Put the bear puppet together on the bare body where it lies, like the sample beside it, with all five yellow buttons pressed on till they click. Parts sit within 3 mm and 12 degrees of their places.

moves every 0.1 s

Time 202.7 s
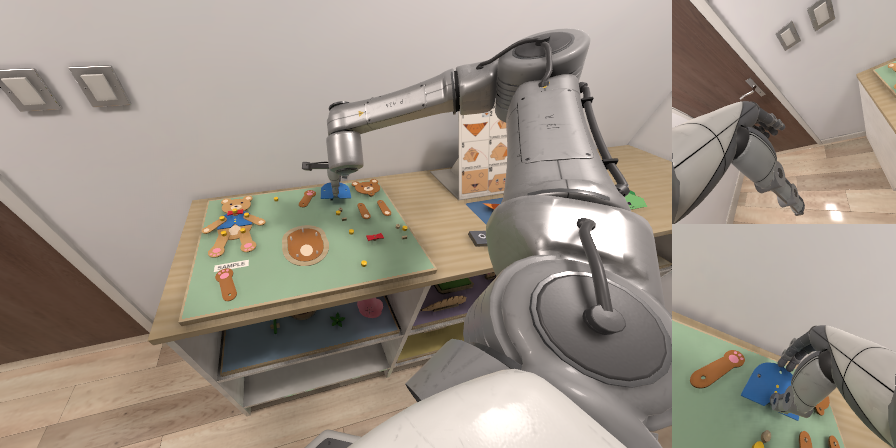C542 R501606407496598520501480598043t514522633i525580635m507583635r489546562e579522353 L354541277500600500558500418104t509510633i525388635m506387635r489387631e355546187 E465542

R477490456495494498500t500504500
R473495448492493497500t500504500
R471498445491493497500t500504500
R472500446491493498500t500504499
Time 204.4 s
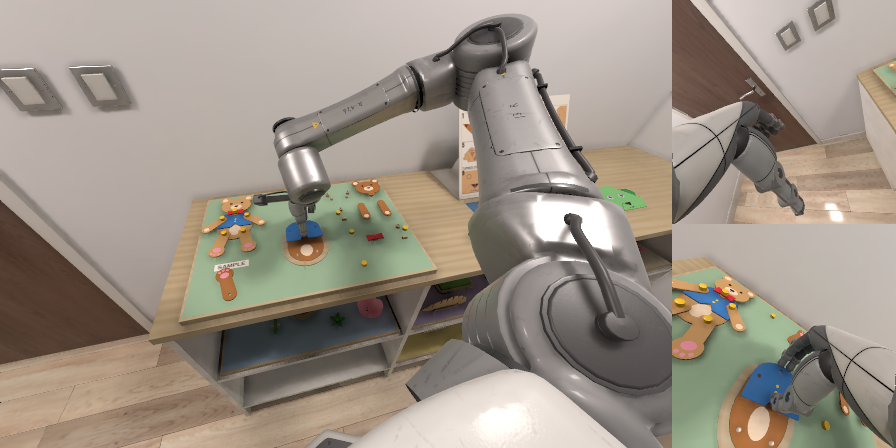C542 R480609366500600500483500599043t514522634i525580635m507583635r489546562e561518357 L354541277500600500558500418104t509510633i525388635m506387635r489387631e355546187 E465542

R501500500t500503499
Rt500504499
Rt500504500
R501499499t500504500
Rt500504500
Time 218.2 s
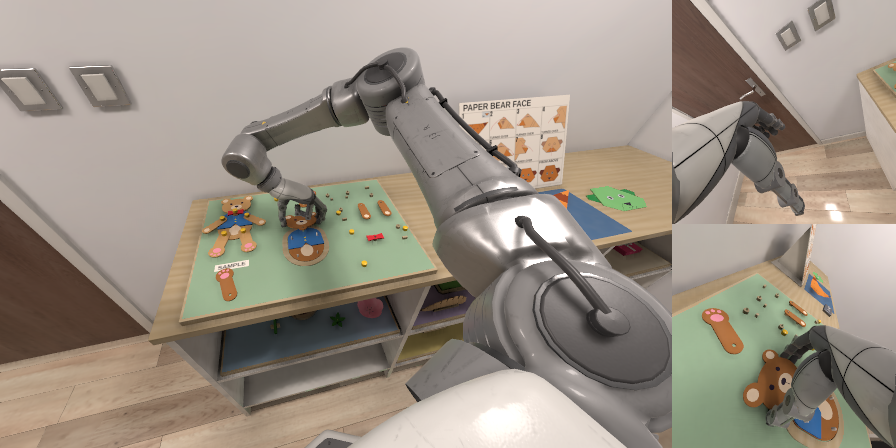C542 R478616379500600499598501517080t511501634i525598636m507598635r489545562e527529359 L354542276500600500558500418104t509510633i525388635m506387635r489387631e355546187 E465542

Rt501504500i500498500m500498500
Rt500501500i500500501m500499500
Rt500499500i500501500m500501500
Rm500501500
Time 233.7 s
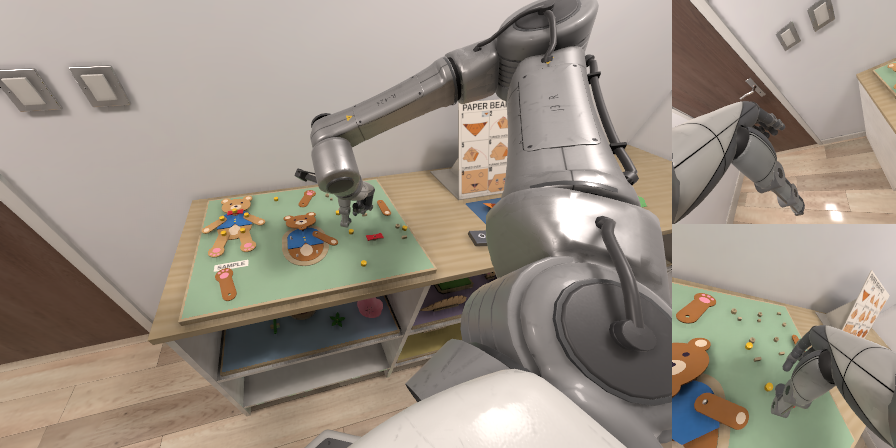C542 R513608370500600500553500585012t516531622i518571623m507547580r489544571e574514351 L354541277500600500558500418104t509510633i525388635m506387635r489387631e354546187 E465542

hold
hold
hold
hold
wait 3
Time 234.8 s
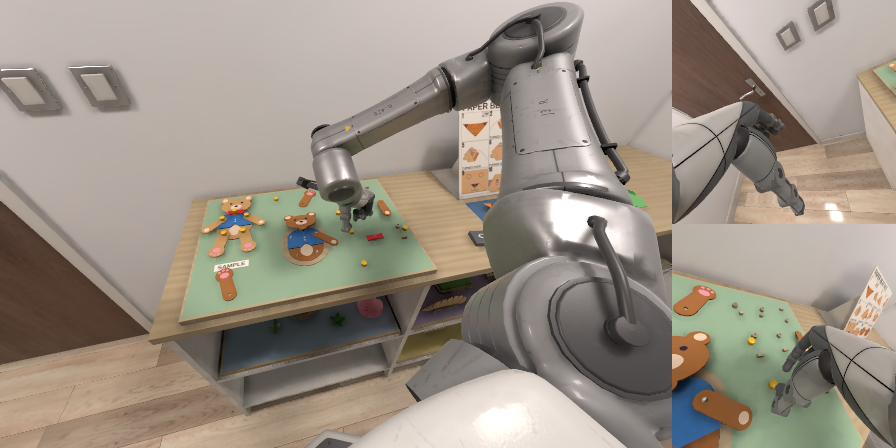C542 R514613370500600500553500585009t517532622i518568623m507547579r489544570e573516353 L354541277500600500558500418104t509510633i525388635m506387635r489387631e355546187 E465542

R500513499t500501500m500500501r500500501
R501511499t500504499i500497499m500500499r500500499
R501510499t500501500i500499500m499500500r500501500
R501509499t500501500i500499500
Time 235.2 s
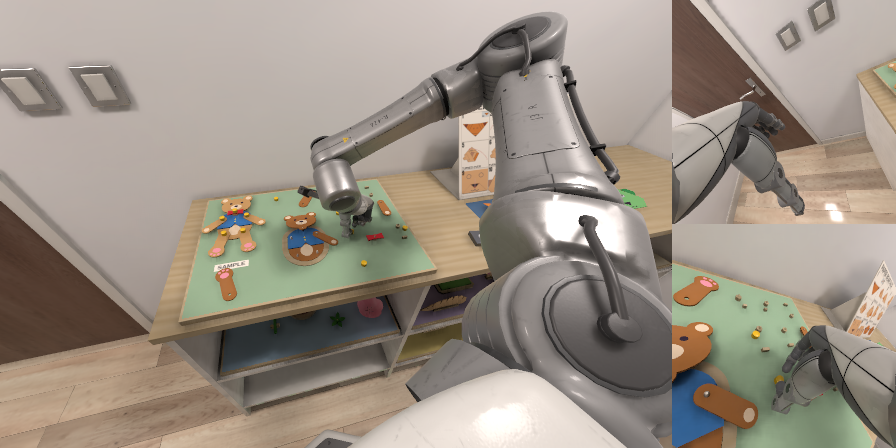C542 R514618370500600500552500585007t517534622i518568623m507547579r489544571e571518354 L354541277500600500558500418104t509510633i525388635m506387635r489387631e355546187 E465542

Ri500500501m500500501r500500501
R500501500
hold
Rt500503500i500497500
R501499499t501504500i501495500
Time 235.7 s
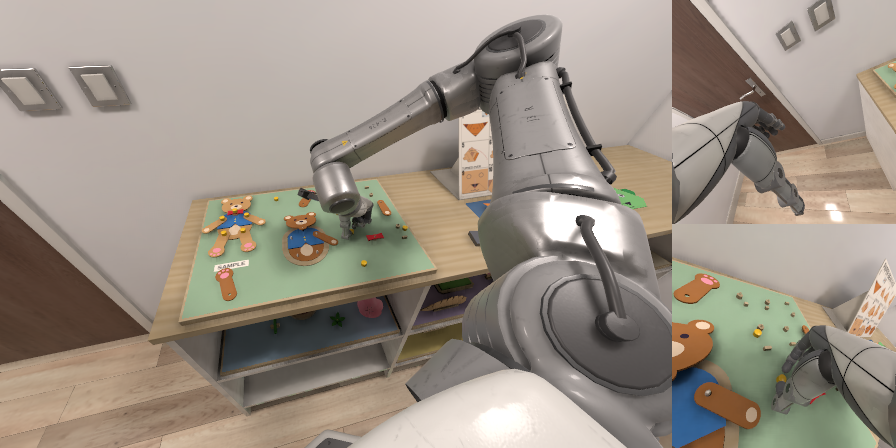C542 R513619370500600500552500585006t517535622i518567624m507547580r489544571e570519355 L354541277500600500558500418104t509510633i525388635m506387635r489387631e355546187 E465542

Rt501504500i501495500
Rt501504500i501495500
Rt499500500i500499499
Rt500503499i500496498m500500499r500500499
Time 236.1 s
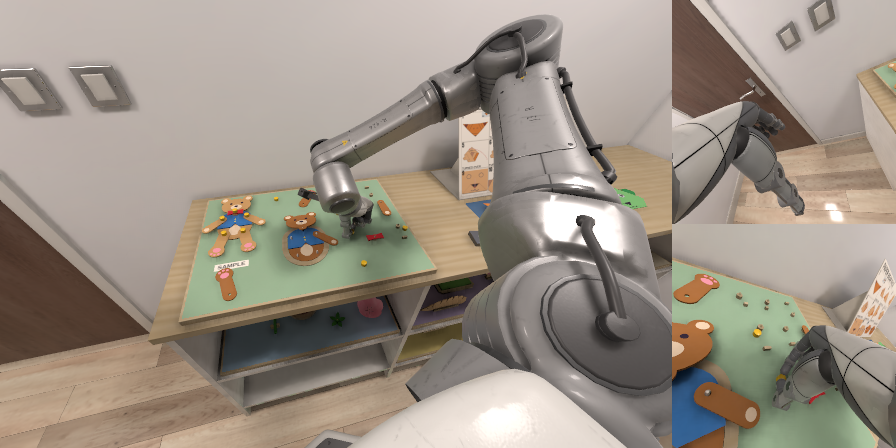C542 R514618370500600500552500585001t518538622i519563624m507547580r489544571e571519355 L354541277500600500558500418104t509510633i525388635m506387635r489387631e355546187 E465542

Rt500504498i500496497m500500496r500500497
Ri500496498r500500497
Rt500504499m500500497r500500497
Rt500504499m500500497r500500497
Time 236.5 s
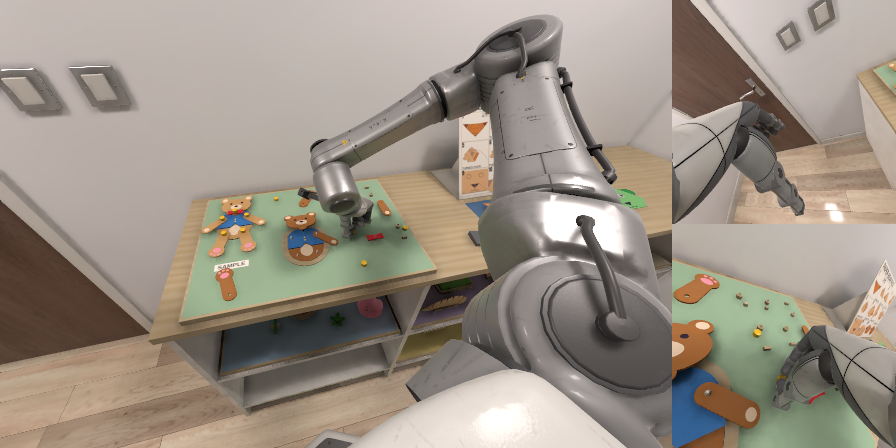C542 R514618370500600500552500585000t518538622i519562623m507547576r489544568e571519355 L354541277500600500558500418104t509510633i525388635m506387635r489387631e355546187 E465542

Rt500503500i500498500m500500497r500500497
Rr500501498
hold
R501499500
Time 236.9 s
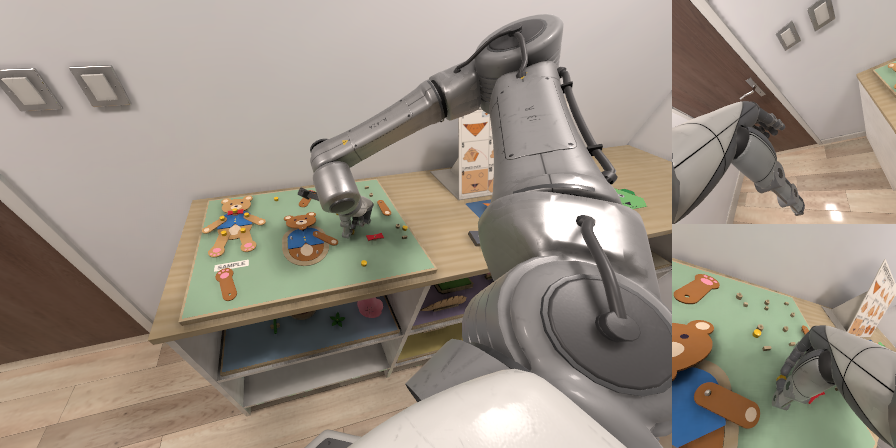C542 R514618370500600500552500585000t518539622i519562624m507547573r489545565e571519355 L354541277500600500558500418104t509510633i525388635m506387635r489387631e355546187 E465542

R501496500
R501491500t500504498i500497499
R501487499t500503499
R499483498t500503499
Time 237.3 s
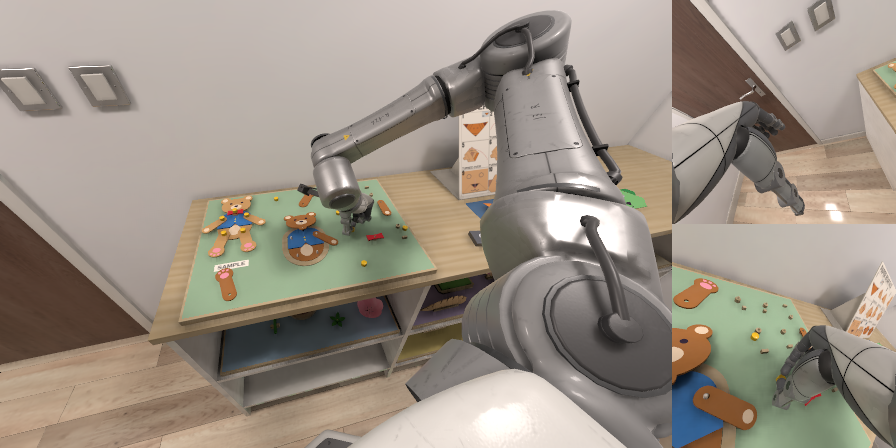C542 R514616370500600500552500585000t518539622i519562624m507547573r489545565e572518354 L354541277500600500558500418104t509510633i525388635m506387635r489387631e355546187 E465542

R497478498500501500500t500503499e500488496
R494477498500503500500t500503499
R489479498500504500500
R484485498500505500500
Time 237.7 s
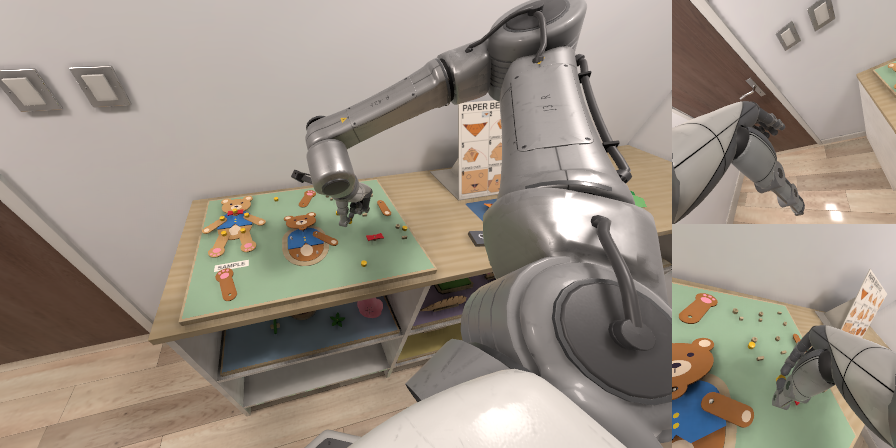C542 R511607370500600500555500583000t518539622i519562624m507547573r489545565e571513352 L354541277500600500558500418104t509510633i525388635m506387635r489387631e354546187 E465542

R480490497500507500500
R474495495500509500500
R466499494500511500500
R465504494501511500500
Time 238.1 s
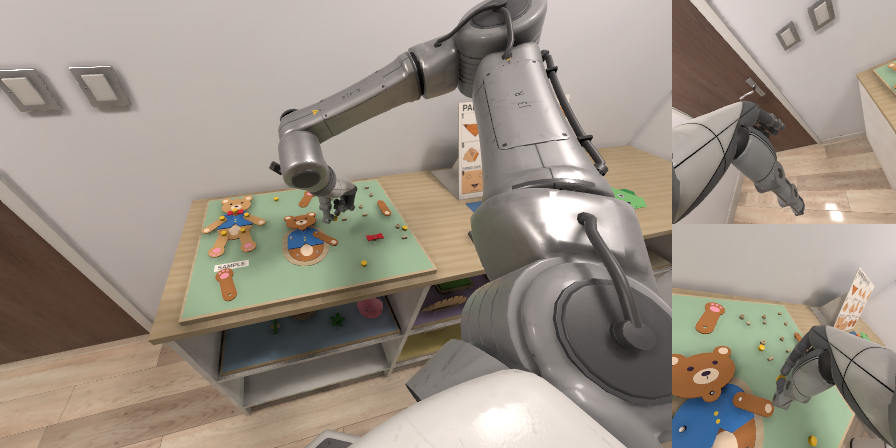C542 R500604368500600500565500576000t518539622i519562624m507547573r489545565e558513355 L354541277500600500558500418104t509510633i525388635m506387635r489387631e354546187 E465542

R470509495501509501500
R480512496500507501500t500504499i501496499
R489512498t500504498i501495498
R496509499t500505498m500501499r500500499e488503501
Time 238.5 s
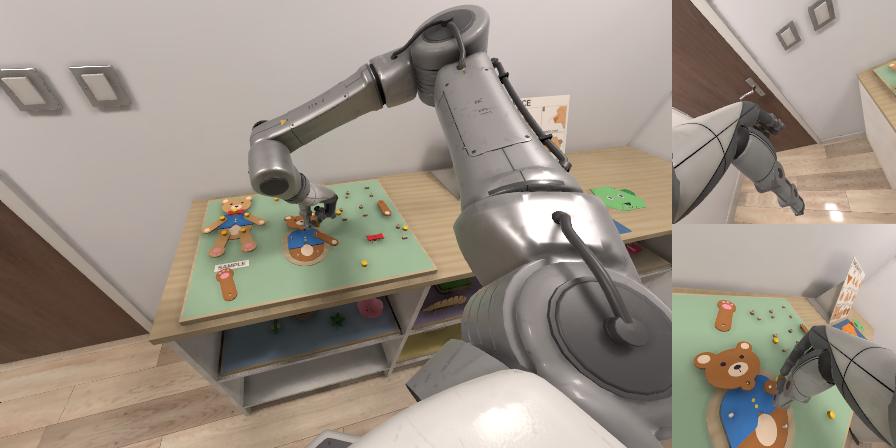C542 R490609367500600500573500569000t518539622i519562624m507547573r489545565e546517358 L354542277500600500558500418104t509510633i525388635m506387635r489387631e355546187 E465542

Rt500504499m500501498e495501500
Rt500503499i501496498m500500499
Rt500503499m500500501
Rt499504499r500500501
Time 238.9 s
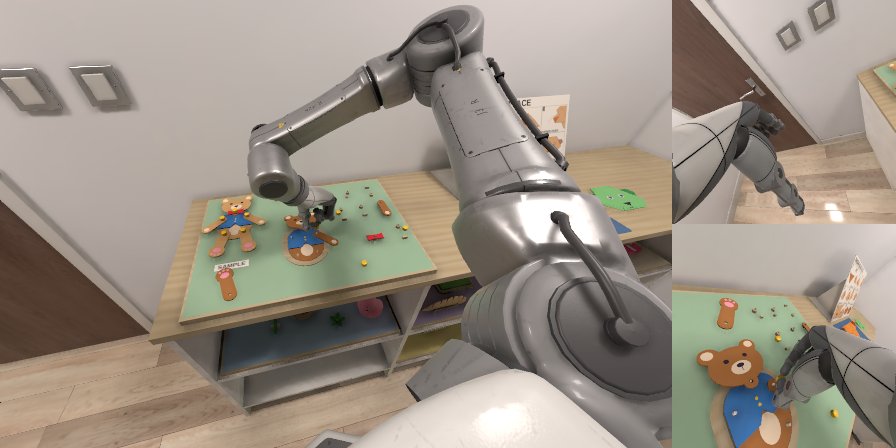C542 R490610367500600500573500569000t518539622i519562624m507548572r489545564e544517358 L354541277500600500558500418104t509510633i525388635m506387635r489387631e355546187 E465542

Rt499504499m500500501
hold
R501500500
hold
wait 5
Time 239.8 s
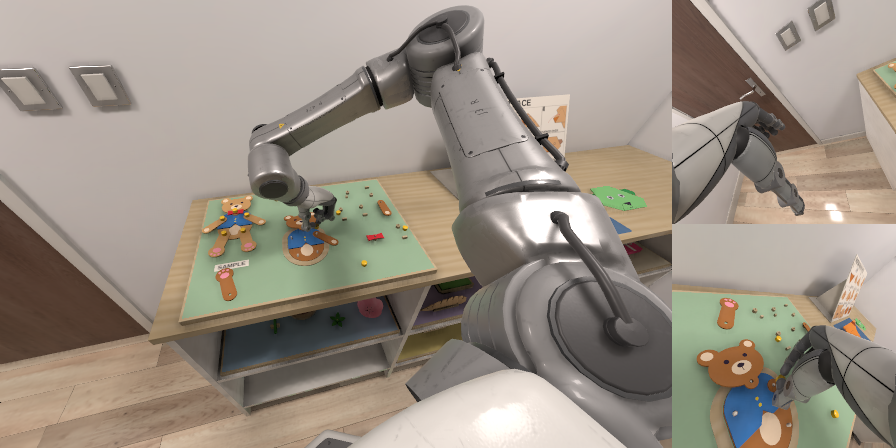C542 R490610367499600500573500569000t518539623i519562624m507548573r489545565e545517358 L354541277500600500558500418104t509510633i525388635m506387635r489387631e355546187 E465542

R501504499
R501507499
R501509500
R501507500500501499500
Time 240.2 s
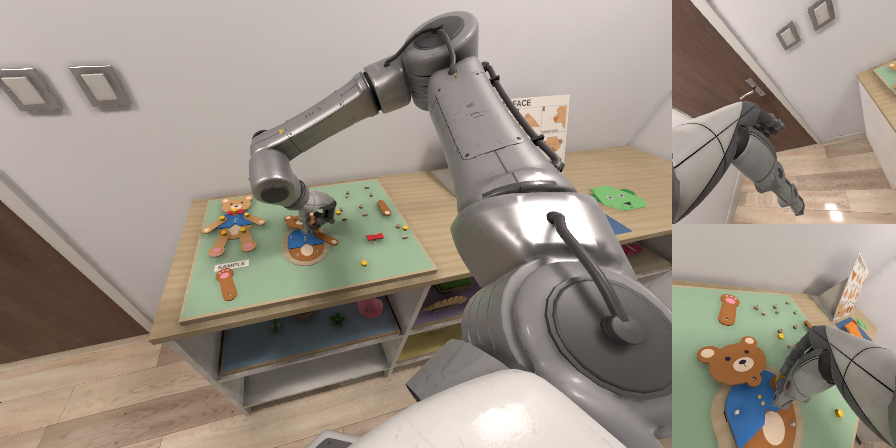C542 R490613367500600500573500569000t518539623i519562624m507548573r489545565e544518358 L354541277500600500558500418104t509510633i525388635m506387635r489387631e355546187 E465542

R501507499
R501506499500500500500
hold
hold
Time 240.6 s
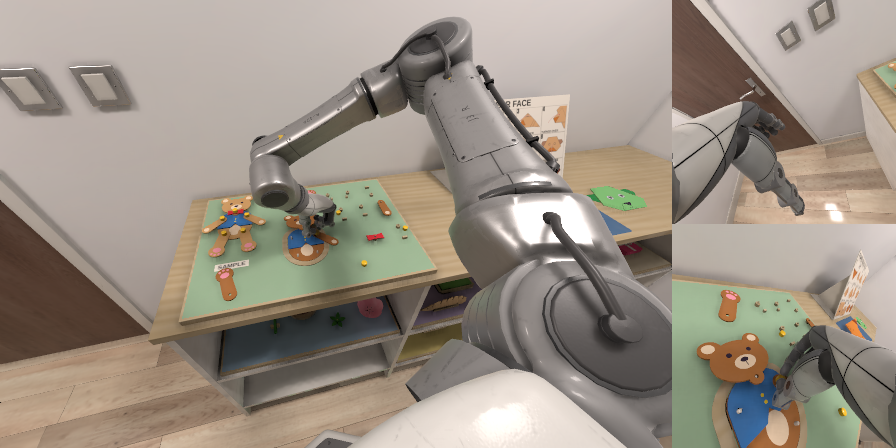C542 R490615367500600500573500568000t518539623i519562624m507548573r489545565e543520358 L354541277500600500558500418104t509510633i525388635m506387635r489387631e355546187 E465542

hold
Rt500503498i500497499
R501500500t500501500i500499500
Rt500499500i500501500
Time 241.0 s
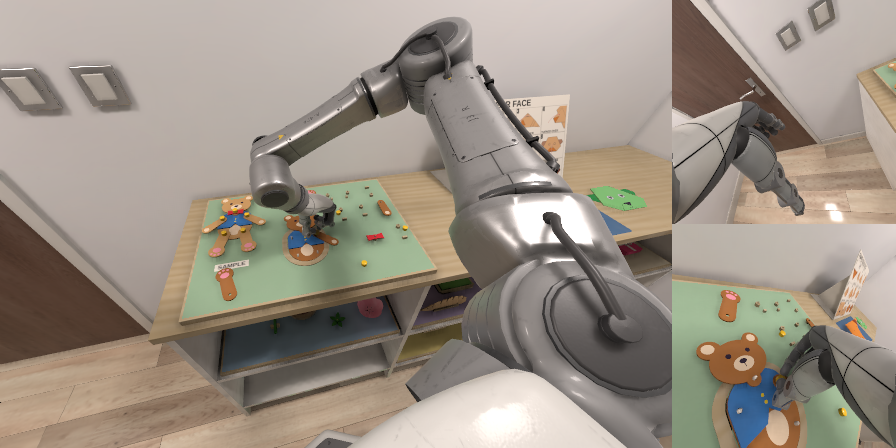C542 R490615367500600500573500568000t518539623i519562624m507548573r489545565e543520359 L354541277500600500558500418104t509510633i525388635m506387635r489387631e355546187 E465542

hold
Rt500499500
Rt500497500i500503500m500500502r500499502
Ri499503500m500499505r500499504
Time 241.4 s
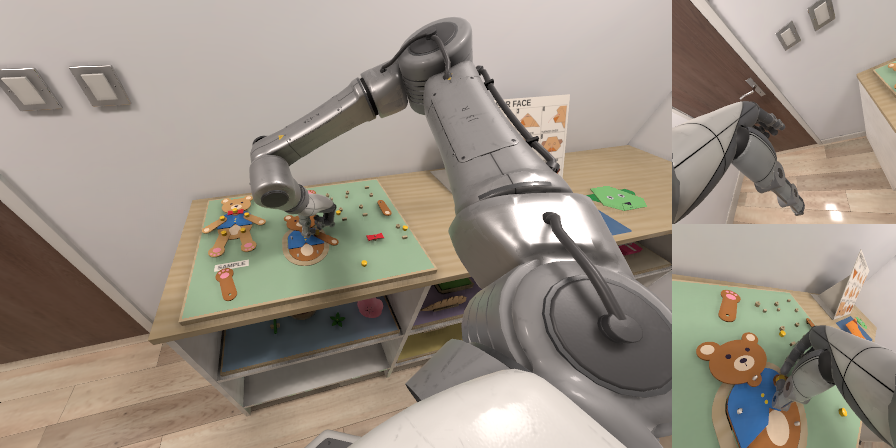C542 R490615367500600500573500568003t517537623i519564624m507548574r489544566e543520359 L354541277500600500558500418104t509510633i525388635m506387635r489387631e355546187 E465542

Rm500499505r500499505
Rm500500504
R501496499r500500502
R502493499m500500502
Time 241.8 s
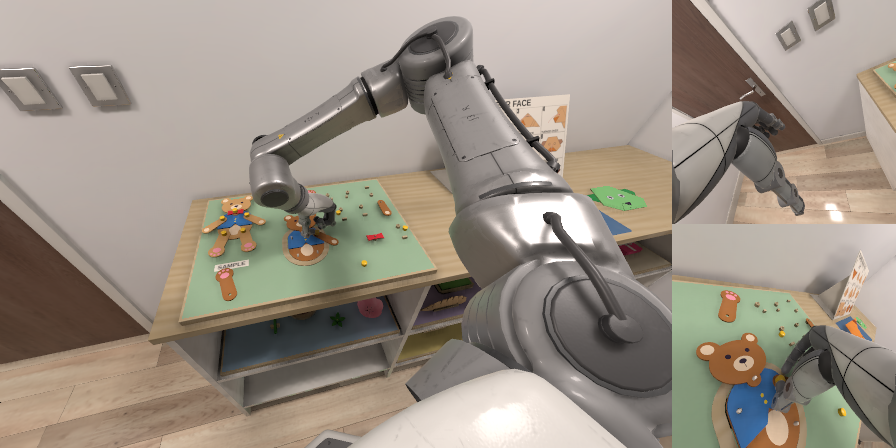C542 R490614367500600500573500568004t517536623i518566624m507547579r489543571e543520358 L354541277500600500558500418104t509510633i525388635m506387635r489387631e355546187 E465542

R503492499
R504493498
R503496498500500501500
hold
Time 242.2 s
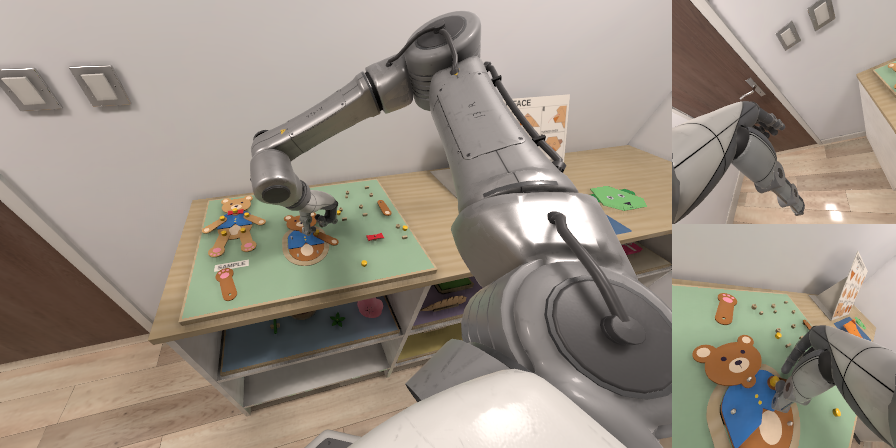C542 R491612366500600500573500568004t517536623i518566624m507547580r489543571e544518358 L354541277500600500558500418104t509510633i525388635m506387635r489387631e355546187 E465542

hold
Rt500502500i500498500
Rt501505500i501494500
Rt501506500
Rt501506500i501494500
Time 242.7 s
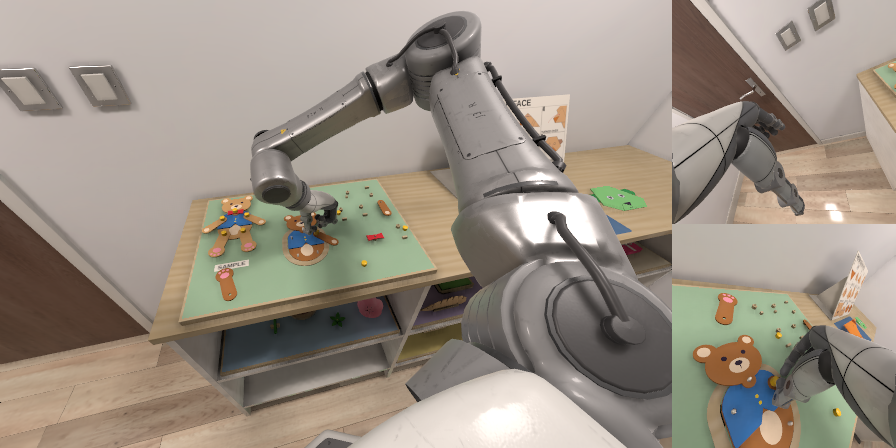C542 R491612366500600500573500568000t518541623i519561624m507547580r489543571e545518358 L354541277500600500558500418104t509510633i525388635m506387635r489387631e355546187 E465542

Rt501506500i501494499
Rt500503499i500497498
Rt501509496i501491495m500500498r500500498
R501502499t501511495i502489494m500500496r500500497
R501505499t500504499i501495499r500500497
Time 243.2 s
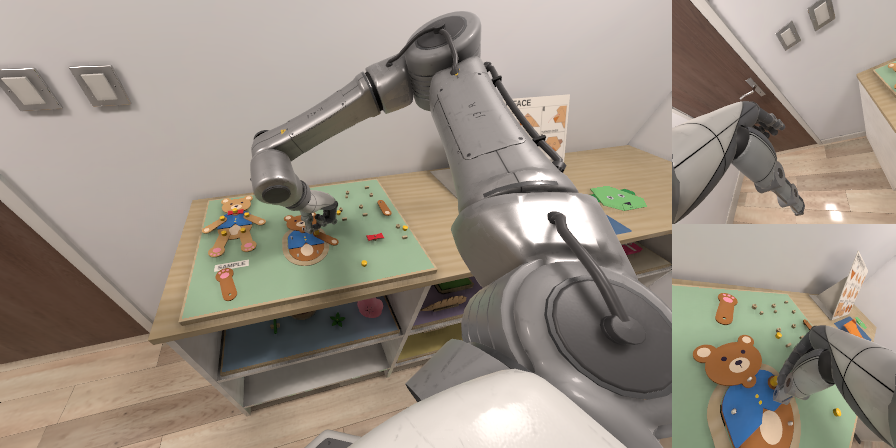C542 R491613366499600500573500568000t519545622i520556623m507547578r489544569e544519358 L354541277500600500558500418104t509510633i525388635m506387635r489387631e355546187 E465542

R501505500t500502500i500498500m500500496r500500497
R501504500i500498499m500500497r500500497
R501504499m500500497r500501498
R501505499m500501498
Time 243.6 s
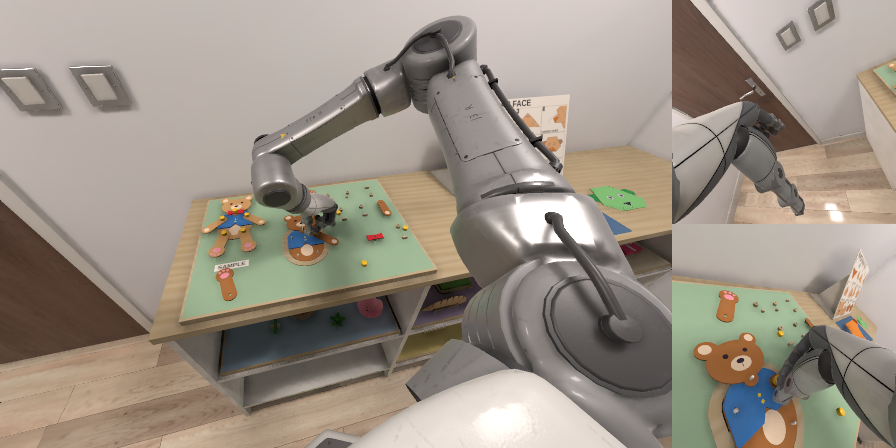C542 R490615366499600500573500568000t519544622i520557623m507547574r489544565e544520359 L354541277500600500558500418104t509510633i525388635m506387635r489387631e355546187 E465542

R502506499t502508496i502492496m500501500
R502507500t503515493i503486492m500500499r500501499
R501509500t504519491i503482489m500500498r500501498
R501509499i503483490m500500497r500501497
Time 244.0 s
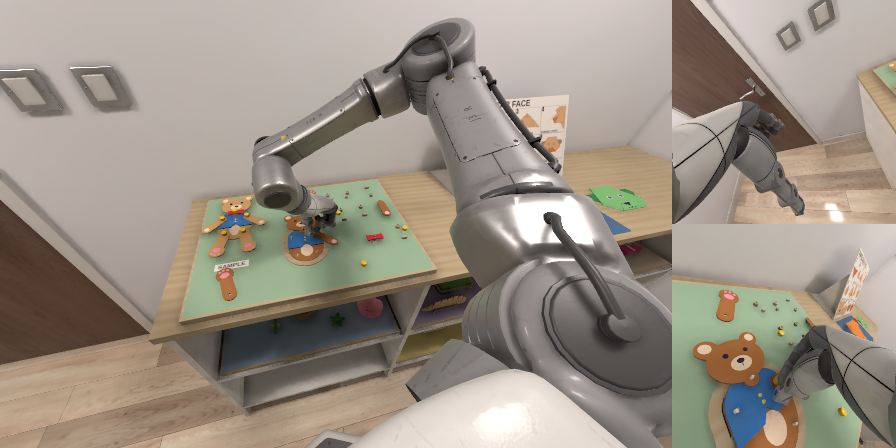C542 R490615367499600501573500568000t519545621i520555621m507547572r489545564e543520359 L354541277500600500558500418104t509510633i525388635m506387635r489387631e355546188 E465542

R502510499t502518493i503483492m500500497r500501497
R502511499t502518493m500501497
Rt502518493r500501498
Rt502518493
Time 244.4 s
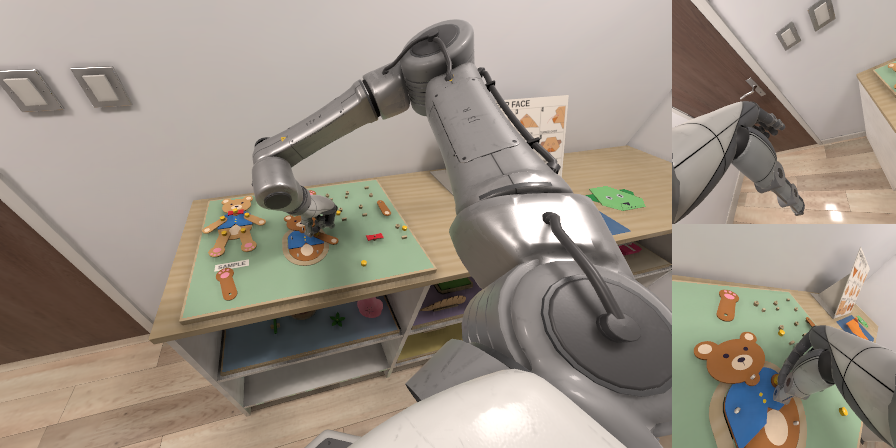C542 R490616367499600501573500568000t519546620i520555621m507548568r489547561e543521360 L354542277500600500558500418104t509510633i525388635m506387635r489387631e355546188 E465542

Rt502518493
Rt502518493
Rt502518493
Rt502518493
Rt502518493
Rt502518493
Rt502518493
Rt502518493
R502509499t502518493
R502503499t502518493
R502496499t501516494i502486493r500500501
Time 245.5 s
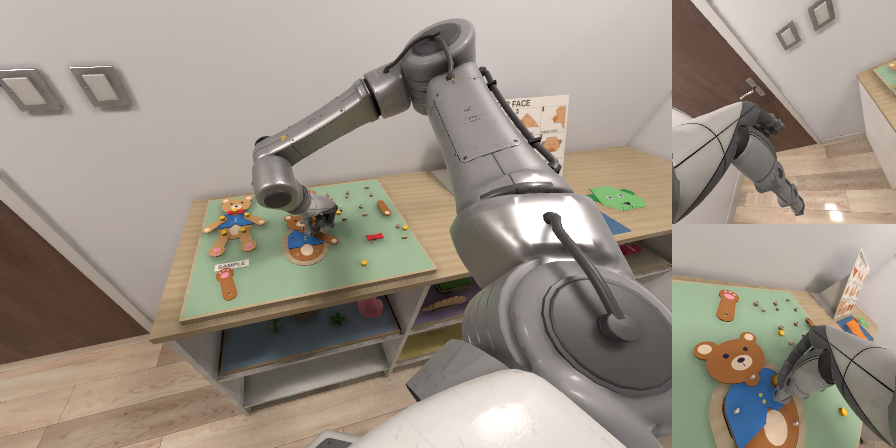C542 R490615367499600500573500568000t519545621i520555622m507549568r489547560e544520359 L354542277500600500558500418104t509510633i525388635m506387635r489387631e355546188 E465542

R501487499t499503498i500498498m499499504r500498504
R503479499t498487500i498514501m499500508r500497507
R506478501500502500500t497481500i497520501m500499510r500499506
R513482506500504500500t497483501r500499506
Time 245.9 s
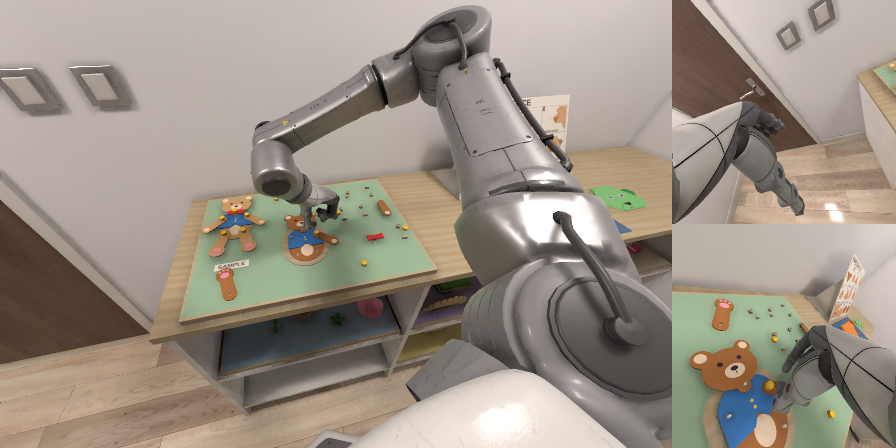C542 R492608367499600500574500567012t517531622i518571623m507547577r489545567e547517358 L354541277500600500558500418104t509510633i525388635m506387635r489387631e355545187 E465542

R522485513500507500500m500499504r500499505e519491496
R532489519501510501500
R543493525501514501500
R552498529500517500500
